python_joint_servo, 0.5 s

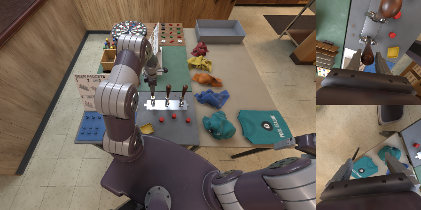R joints 43 21 4 114 0 41 -43, 323 -433 360, 0 0 -100, 0 100 0, 94. L joints 13 24 43 77 0 35 110, 463 283 237, 0 0 -100, -83 -55 0, 41. Torso joints 919. Base. Head 25 60. Camera 3 27 922, 45 21 -87, 42 -91 0
right.servo_j([0.751, 0.360, 0.067, 1.996, 0.000, 0.719, -0.751])
right.gripper.move(0.094)
left.servo_j([0.232, 0.423, 0.754, 1.339, 0.001, 0.619, 1.925])
left.gripper.move(0.041)
torso.move(0.919)
base.move(0.000, 0.000, 0.000)
head.move(0.435, 1.049)

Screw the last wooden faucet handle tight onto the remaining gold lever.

left.servo_j([0.232, 0.426, 0.749, 1.344, -0.004, 0.614, 2.735])
left.gripper.move(0.028)
